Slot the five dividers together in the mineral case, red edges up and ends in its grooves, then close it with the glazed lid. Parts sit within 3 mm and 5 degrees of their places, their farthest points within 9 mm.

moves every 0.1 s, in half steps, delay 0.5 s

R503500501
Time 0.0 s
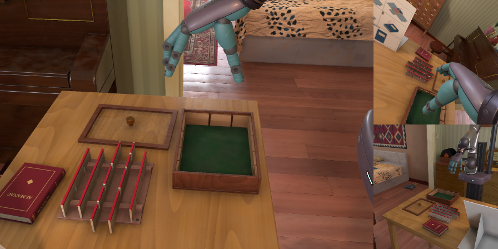C536 R508571385500600500402500521096t515488623i521606624m504606625r487607622l472604602e620492384

hold
Ri501500500r500489501l500498501
R501498502i502500500m501500500r500458494l502476507
Rm502500500r502437467l506446496
Rm502500500r503449447l507439468
Ri501500500r502476456l505461455
Rr501496479l501489465
Rl500501483
Rt500501500i500499500m500499500r500501495
R495510502t500512501i500485501m500488500l501500497
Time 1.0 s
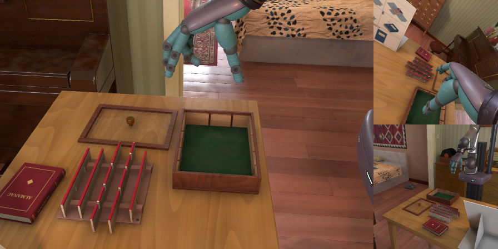C536 R508571385500600500402500521096t515488623i523605624m505606625r488551603l476563606e620492384

R480526504501498502500i500485501
R459554507501496502500t500514501i500487500m500488500r500500499
R437580510499494503500t500512500i500489500m500488500
R421600513499492503500t500513500i500488500m500488500
R412610514500492504500t500513500i500488500m500488500
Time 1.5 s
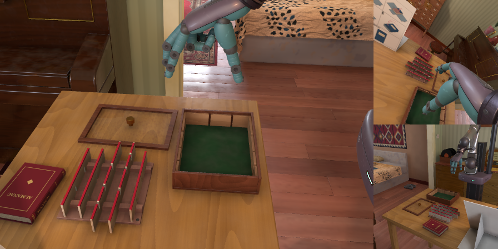C536 R508571385500600500402500521096t515489623i524604625m506606625r490540568l478539561e620492384

R412614514500492504500t500512500i500488500m500488500
R412614514501492506500t500510500i500488500m500488500
R413614516501490506500t500509500i500488500m500488500
R413612516501490506500t500509500i500489500m500488500
R421604515t500510500i500494500m500490500
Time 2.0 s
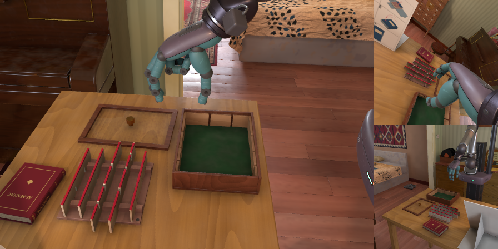C536 R497585387499600500402499518058t515510624i524581625m506585625r490540566l479539560e606492386

R433592512502494504500t500509500i500496500m500494500
R449570509t500504500i500499500m500497500
R466550506502496504500i500498499m500498499
R483532505t500505499i500497499m500496499r500500499l500500498
R493518503t500501500i500501500m500499500r500499500l500500499
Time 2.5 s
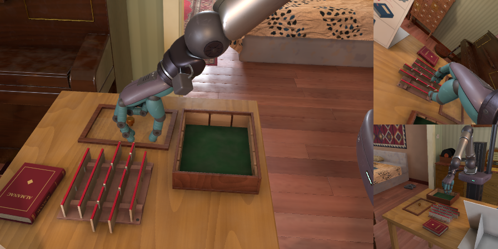C536 R478610390496600500401496511024t515525625i524563626m506566626r490540566l479539560e577500390

Rt500501500i500501501r500500501
R500502500r500500501l500500501
Rm500501500
hold
hold
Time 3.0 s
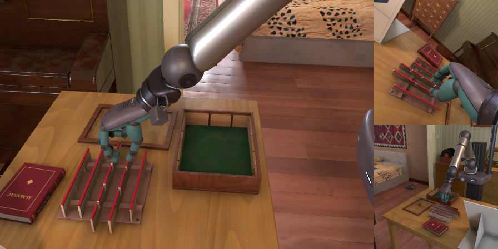C536 R468623391495600501400495508011t515533624i524559625m506560625r490540566l479539559e561509390

hold
hold
R503496503
R505496502
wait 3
R502506499
R502514499
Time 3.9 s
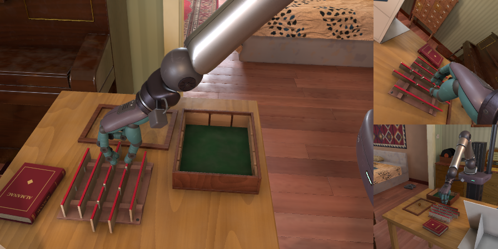C536 R468623391495600501400495508013t515533624i524561626m506561625r490540567l479539560e560510390

R501528497
R502538499497500499500
R502546499
R503546501
R502544499
R502538499
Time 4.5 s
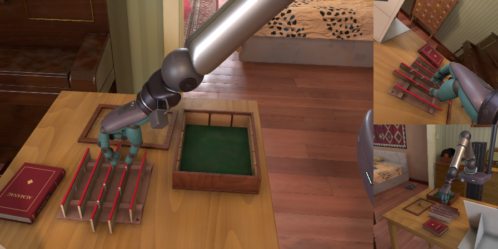C536 R468624391495600501400495508013t515533624i524561626m506561625r490540567l479539560e560510389

R503528501
R503518501t500505500i500494500m500495500
R503508501
Rt500505500i500493499m500495500
Rt500505500i500494499m500495500
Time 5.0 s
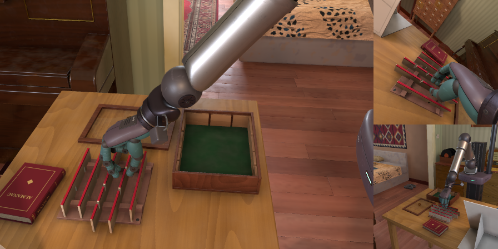C536 R468633391495600500400495508013t515533624i524561626m506561625r490540567l479539560e555514388

R503496501t500505500i500498500m500495500
Rt500501499m500499499
R503498501t500507497i499496498m500498498r500500499l500500499
Rt501513495i498492497m500495497r500500497l501500497
Rt502516494i498491496m500493496
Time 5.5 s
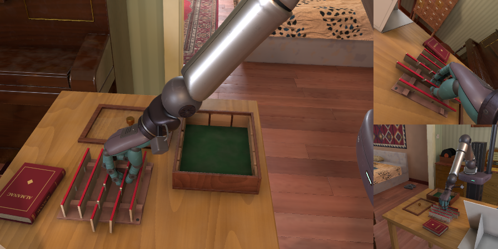C536 R468637391495600500400495508003t515537624i524555626m506556625r490540567l479539560e552517386

Rr500500497
Ri498491496m499493496r500500497l501500498
R503486501m499493497r500500497l501500498
R503466501r500500497l500500498
R503442501i497491497r500500497l500500498
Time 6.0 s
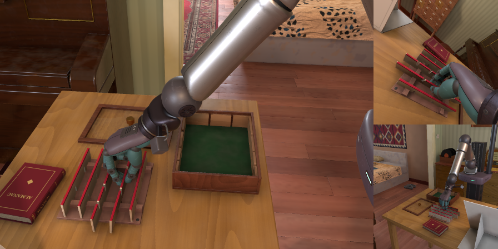C536 R468637391495600500400495508000t515539624i524554626m506555625r490540565l479539559e552517386

R503426501
R506424504500506500500r500501497l500501498
R514438507500516500500
R526456510500534500500
R540472515500552500500r500501499l500501499
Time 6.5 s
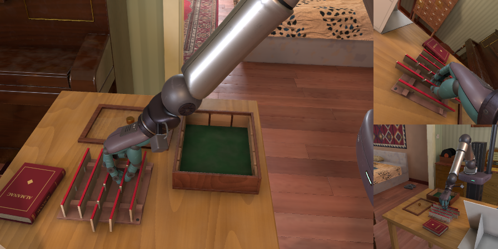C536 R468635391495600500400495508000t515540624i525554625m506554625r490540561l479539555e553516387

R546482519500566500500e529500356
R550488524501572502500e526514355
R551492526501576502500r499501499l500501499
R551494528501576502500
R553494525503576501500
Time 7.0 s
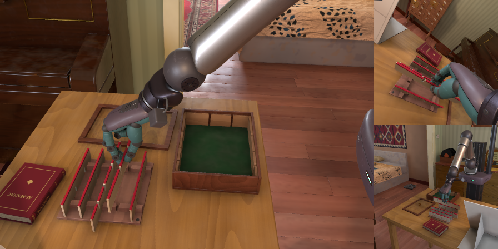C536 R470622392495600500401495516000t515540624i524554626m506554625r490541558l479540552e562508384

R553496525503576501500
R553498525503576501500
R553500525502576499500
R553500527502576499500
R553498525500576500500
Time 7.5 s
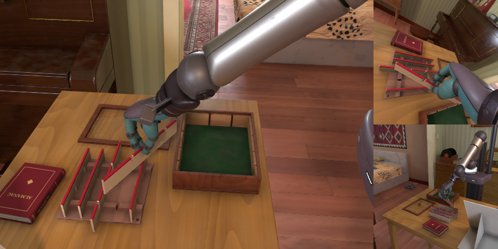C536 R480620396496600502422495562000t515540624i524554626m506554625r490542556l478542551e567511356

R553498525500576500500
R553498525500574500500
R553500525502574499500
R553500525501574497500
R553500525499574498500
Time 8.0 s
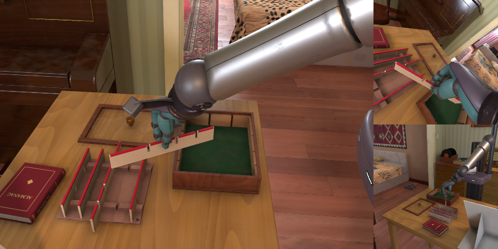C536 R491620401497600505467494594000t515540624i524554626m506554625r490542556l478542551e569518341

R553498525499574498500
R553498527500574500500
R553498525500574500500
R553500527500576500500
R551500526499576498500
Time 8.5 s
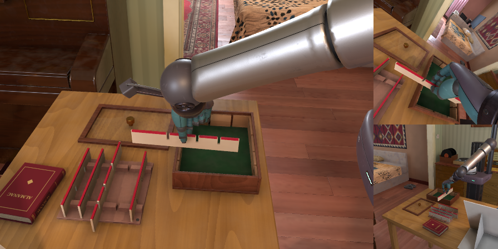C536 R502620406500600506521494598000t515540624i524553626m506554625r490542556l478542551e565525337

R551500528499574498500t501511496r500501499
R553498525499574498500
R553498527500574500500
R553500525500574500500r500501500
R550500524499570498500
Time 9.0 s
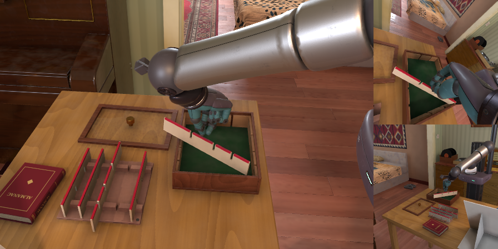C536 R513620411503600505569494572000t515544623i523551625m506551624r490542556l478542551e557529340

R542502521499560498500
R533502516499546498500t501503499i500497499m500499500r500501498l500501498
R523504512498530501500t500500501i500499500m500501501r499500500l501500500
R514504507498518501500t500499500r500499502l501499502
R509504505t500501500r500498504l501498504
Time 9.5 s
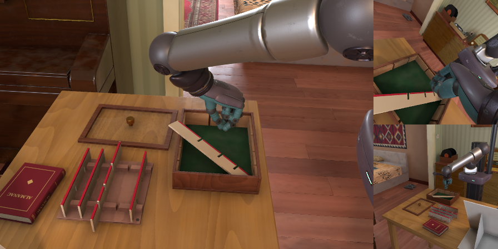C536 R524620416506600503597493525000t515544623i523551625m506551624r490543556l478542551e550532348

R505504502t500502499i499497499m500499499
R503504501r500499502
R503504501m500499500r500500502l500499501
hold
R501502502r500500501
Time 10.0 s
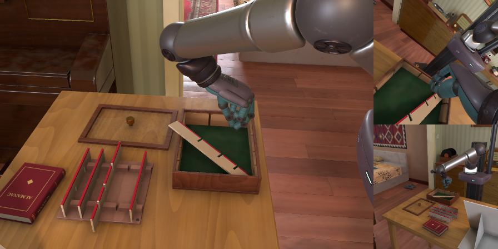C536 R530621419507600500599493493000t515543624i524552626m506552625r490543556l478542551e546533354

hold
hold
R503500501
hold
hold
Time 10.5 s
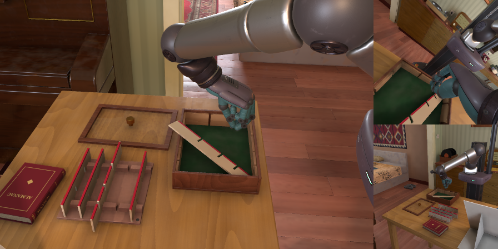C536 R530622420507600500599493491000t515542624i523551625m506552625r490542560l478540554e545534355

R501498502501492508500t500501500i500499500m500501500l501500501
R499498503504482518500t500496500i500504500m500505500r500500502l501500502
R495498504506468533500t500490501i500508500m500510501r500499505l500500503
R492500508506456543500t500488501i501512501m500511501l500500503
R491502508504448549500i500510500m500508500r500499503
R491504510501444552500r500500502l500500502
R490506511497444554500r500500501
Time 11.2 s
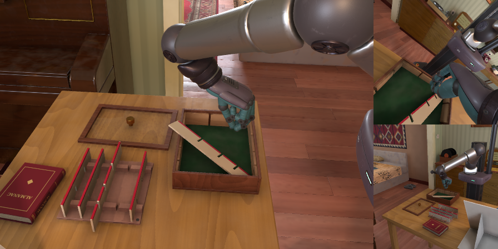C536 R530622420505600500600495494000t515542624i524552626m506552625r490541560l479540555e545534355

R490508513495444553500
R489512514490444552500
R487516515485444550500l501499501
R487520515483446547500
R488520516483450545500e524456629
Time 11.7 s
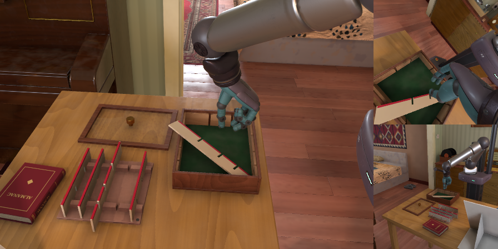C536 R527623421473596498593527527019t515530625i523564625m506564625r490540566l478540559e558521350

R488522516481452541500
R488526516479454537500
R487530515478456534500
R486534513477458532500
R488534512477464528500
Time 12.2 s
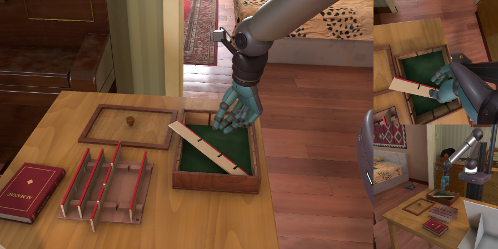C536 R522626422445579472559560554020t515530625i523564625m506564625r490540566l479539560e570506366

R491528508483472521500
R493522505489482514500
R498514501
hold
hold
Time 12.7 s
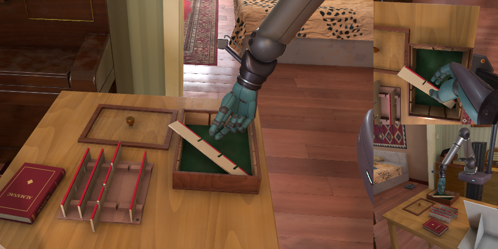C536 R519631424441557443523580556020t515530625i523564625m506564625r490540566l479539560e569504394

hold
hold
hold
hold
R502500499
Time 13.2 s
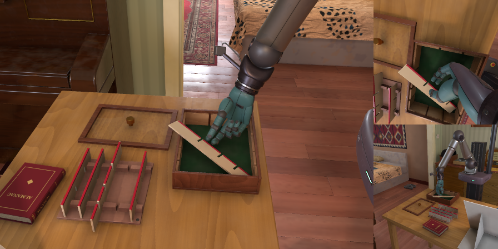C536 R518635424444549433511585552020t515530625i523564625m506564625r490540566l479539560e565509405

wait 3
R498506495
R495512489
R493514479
R494510472
R496506467
R496502467
R499500472
R497500479
R500500489m500501501
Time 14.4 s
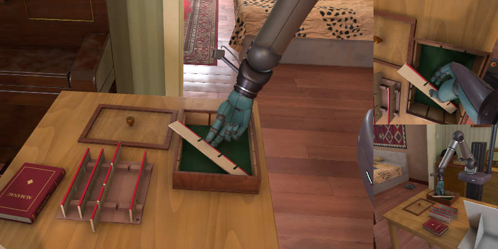C536 R517637423444549433511585552020t515530625i523564625m506564625r490540566l479539560e564510406

hold
hold
Rt500506499i500495500m500495500
Rt500506500
Rt500506500i500495500m500495500
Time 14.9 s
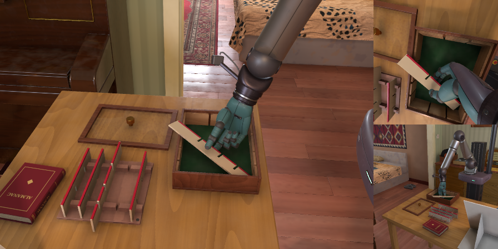C536 R516637417444549433511585552019t515530625i523564625m506564625r490540566l479539560e564509404

Rt500504500i500495500m500495500
Rt500505500i500495500m500495500
Rt500505500i500495500m500494500
Rt500503500i500494500m500497500
Rt500504499i500498500m500498499
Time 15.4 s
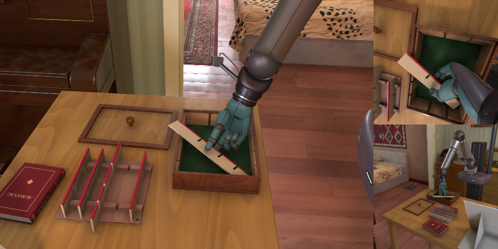C536 R516638416444549433511585552011t515534624i523560625m506559625r490540566l479539560e564509403

Rt501510496i499497498m500496497r500500498l500501498
Rt501517494i498495497m499494497r500500497l501500497
Rt502518493i498493497m499493496l501500497
Rm499492496r500500497l501500497
Rr500500497
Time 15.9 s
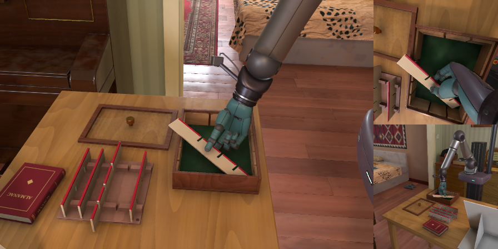C536 R516638416444549433511585552002t515537625i524554626m506554626r490540566l479539560e564509404

Rl500500498
Rr500500497l500500498
hold
Rr500501497l500501498
R501490502
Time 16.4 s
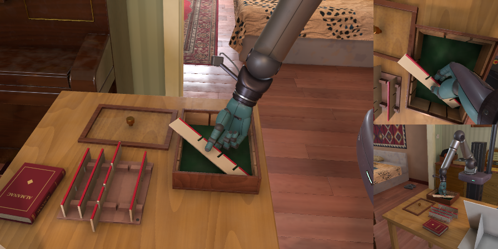C536 R516637416444548433511585552000t515539624i523554625m506554625r490540562l479539556e564509404

R499476503
R497460503r500501498l500501498
R498446501
R503442501504504498500
R508446499508510492500t501516494i499492497m500493497r499501499l500501499
R514458498513520481500
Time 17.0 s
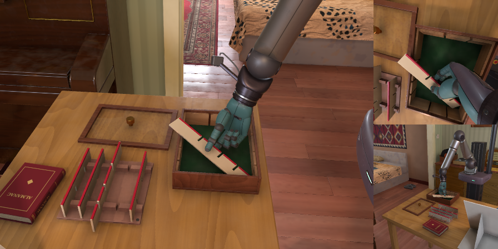C536 R516637416444548433511585552000t515539624i523554625m506554625r490541558l479540553e564509403

R520468496519530470500
R521478497524538461500e517488390
R521484497527542457500e499504378
R520490500526544454500e481522377
R521492502524546450500
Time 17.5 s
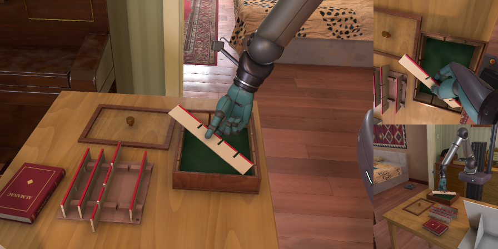C536 R516627417443551435514583553000t515540624i523554625m506554625r490542556l478541551e571503397

R519494505521546449500
R518492505519546448500
R518494505513546446500
R518496505509546446500
R517498508506546445500
